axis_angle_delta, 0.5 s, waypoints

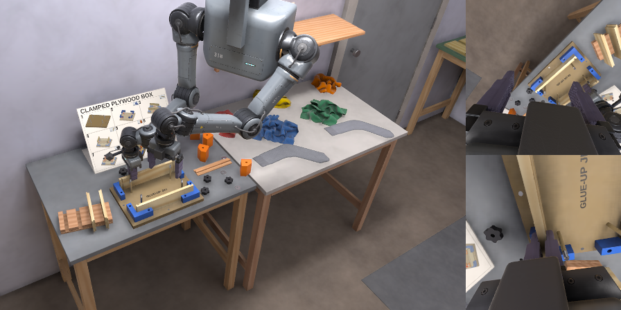R 382 -305 81, 0 1 -100, 54 84 1, 11. L 532 -53 352, 0 0 -100, 0 -100 0, 94. Base. Camera 1544 558 1420, -72 -26 -64, -40 91 8

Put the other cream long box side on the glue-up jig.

right position: -0.1 -0.2 -0.7; rotation: -0.93 -0.35 -0.07 0.2; gripper: 0.0
left position: 0.0 -0.1 0.0
base: 0.0 0.0 0.0
